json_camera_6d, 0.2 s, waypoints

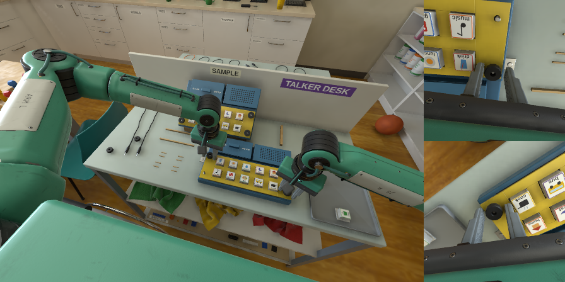R 242 158 546, 0 66 75, -79 -47 40, 33. L -9 51 641, 1 65 76, -93 -27 24, 32. Base. Camera 571, 0 -65 -76
{"right": {"position": [0.242, 0.158, 0.546], "rotation": [-0.617, 0.592, -0.518, -0.787, -0.466, 0.405], "gripper": 0.033}, "left": {"position": [-0.009, 0.051, 0.641], "rotation": [-0.357, 0.710, -0.607, -0.934, -0.267, 0.236], "gripper": 0.032}, "base": [0.000, 0.000, 0.000]}

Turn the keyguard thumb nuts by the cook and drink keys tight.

{"right": {"position": [0.243, 0.157, 0.547], "rotation": [-0.184, 0.745, -0.641, -0.983, -0.139, 0.121], "gripper": 0.033}, "left": {"position": [-0.010, 0.050, 0.642], "rotation": [0.115, 0.754, -0.647, -0.993, 0.091, -0.071], "gripper": 0.032}, "base": [0.000, 0.000, 0.000]}
